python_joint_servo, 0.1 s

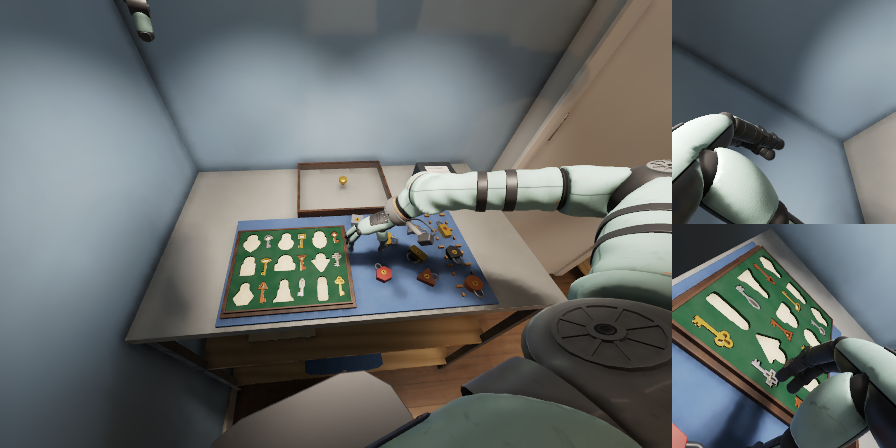R joints 52 85 -67 119 107 -40 -17, 401 -248 76, 1 0 -100, 44 90 1, 59, tips 13 4 105, 20 76 105, 5 75 105. L joints 150 42 -102 83 132 -100 100, 479 26 515, 13 15 -98, -98 -10 -15, 81, tips 13 10 103, 18 -89 104, 3 -90 105. Torso joints 288. Base. Head -22 45. Camera 109 -33 564, 60 -27 -75, -38 -93 3
right.servo_j([0.899, 1.481, -1.162, 2.073, 1.866, -0.701, -0.291])
right.gripper.move(0.059)
right.move_thumb(0.013, 0.004, 0.105)
right.move_index(0.020, 0.076, 0.105)
right.move_middle(0.005, 0.075, 0.105)
left.servo_j([2.615, 0.732, -1.781, 1.451, 2.312, -1.748, 1.752])
left.gripper.move(0.081)
left.move_thumb(0.013, 0.010, 0.103)
left.move_index(0.018, -0.089, 0.104)
left.move_middle(0.003, -0.090, 0.105)
torso.move(0.288)
base.move(0.000, 0.000, 0.000)
head.move(-0.388, 0.780)

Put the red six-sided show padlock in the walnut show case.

right.servo_j([0.817, 1.596, -1.158, 2.174, 1.849, -0.625, -0.326])
right.gripper.move(0.057)
right.move_thumb(0.013, 0.003, 0.104)
right.move_index(0.020, 0.075, 0.105)
right.move_middle(0.006, 0.075, 0.105)
left.servo_j([2.613, 0.732, -1.781, 1.449, 2.310, -1.747, 1.750])
